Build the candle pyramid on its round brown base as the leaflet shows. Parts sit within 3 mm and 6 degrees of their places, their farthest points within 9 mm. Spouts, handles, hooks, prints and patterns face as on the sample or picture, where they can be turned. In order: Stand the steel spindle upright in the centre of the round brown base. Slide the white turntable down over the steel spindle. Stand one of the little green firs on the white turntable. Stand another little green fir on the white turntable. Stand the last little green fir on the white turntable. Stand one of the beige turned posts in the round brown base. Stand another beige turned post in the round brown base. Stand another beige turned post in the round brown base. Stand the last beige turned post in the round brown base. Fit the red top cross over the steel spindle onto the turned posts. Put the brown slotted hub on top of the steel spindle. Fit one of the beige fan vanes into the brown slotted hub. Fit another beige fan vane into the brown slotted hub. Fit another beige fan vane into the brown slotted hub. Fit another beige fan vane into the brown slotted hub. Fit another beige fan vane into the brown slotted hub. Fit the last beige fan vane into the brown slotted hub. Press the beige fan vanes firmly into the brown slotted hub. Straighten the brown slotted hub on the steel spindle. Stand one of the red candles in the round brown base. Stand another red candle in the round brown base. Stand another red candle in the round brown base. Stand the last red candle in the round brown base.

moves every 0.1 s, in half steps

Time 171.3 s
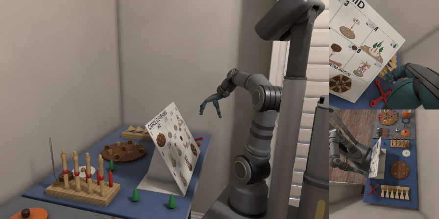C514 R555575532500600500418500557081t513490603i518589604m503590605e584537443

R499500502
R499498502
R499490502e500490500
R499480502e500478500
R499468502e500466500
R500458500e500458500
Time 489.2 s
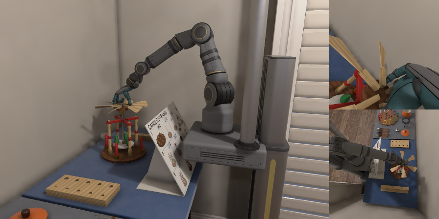C514 R446568539500600500402500518046t513499605i513580605m506536563e539483521

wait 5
R499498503
hold
R498500501
R498500501
hold
Rt500502500i500496500
Rt500504500i500494500
Ri500494500
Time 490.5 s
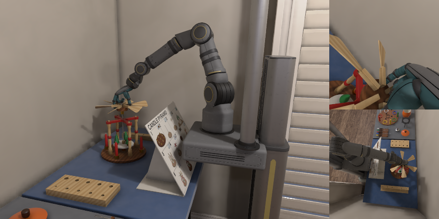C514 R446568539500600500402500518043t513501605i513576605m506536563e539483521

Rt500504500i500494500
Rt500504500i500494500
Ri500494500
Rt500503500i500494500
Rt500502500i500496500m500500499
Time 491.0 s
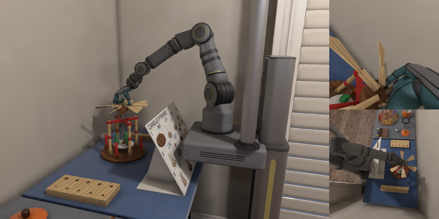C514 R446568539500600500402500518036t513504605i513570605m506536563e539483521

Ri500497500m500500498
hold
Rt500503500m500500498
hold
Rm500500498
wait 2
R498500501497500499500
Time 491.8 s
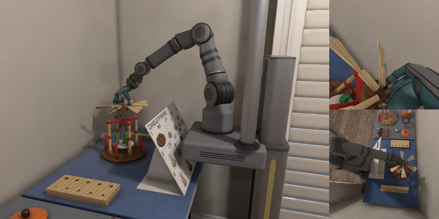C514 R446568539500600500402500518036t513504604i513569605m506536559e539483521

R495500503496502501500
R495500503496502501500
hold
hold
hold
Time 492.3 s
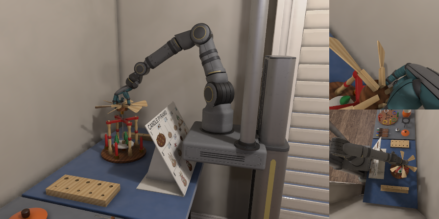C514 R446568540500600498402500519036t513504604i513569605m506536559e539484522

Rt500502500i500498500
Rt500501500i500499500
hold
Rt500501500m500500501
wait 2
Rt500501500i500499500
Rt500501500i500501500m500500499
Rt500499500
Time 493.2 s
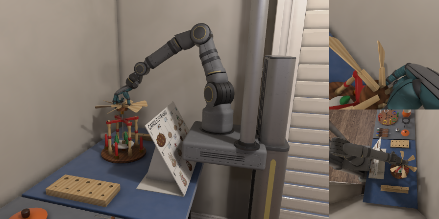C514 R446568540500600498402500519037t513504604i513570605m506536559e539484522

Rt500498500i500502500
Rt500497500i500502500
Rt500496500i500504500
Ri500507500m500500502
Rt500499500m500500503
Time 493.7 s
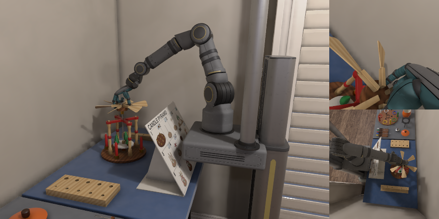C514 R446568540500600498402500519043t513500604i513575605m506536559e539484522

Rt500501500
Ri500501500
Rm499500501
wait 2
R501480502t500502500i500498500
R500458500
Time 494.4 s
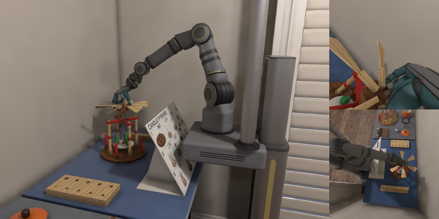C514 R446567540500600498402500519044t513501604i512578605m505536562e539483522

R499436498
R497424492t500502500i500498500
R497404478499502498500t500501500i500499500
R496388462501504497500
R494382448
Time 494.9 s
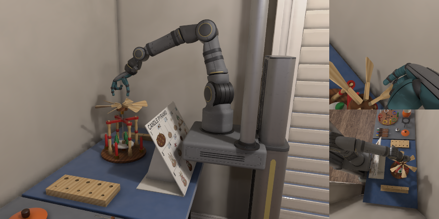C514 R445548536500600498402501520041t513503604i513576605m505536562e544480514

R496390445500498500500
R498416458498496501500
R499442474
R499470488
hold
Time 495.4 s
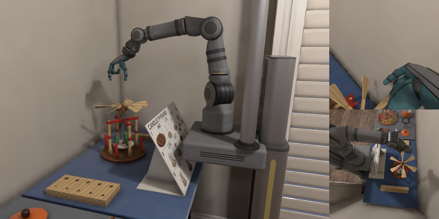C514 R445530527500600498402501519040t513503604i513576605m505536562e546478505

hold
hold
hold
hold
hold
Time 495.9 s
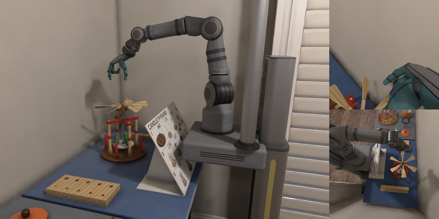C514 R445530527500600498402501519040t513503604i513576605m505536562e546478505

hold
R498500501
hold
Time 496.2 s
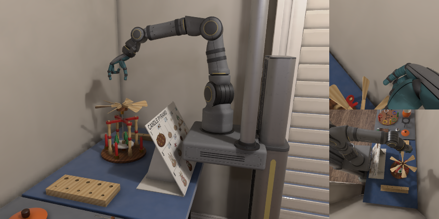C514 R445530527500600498402501519040t513503604i513576605m505536562e546478505

hold
hold
hold
hold
hold
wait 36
done
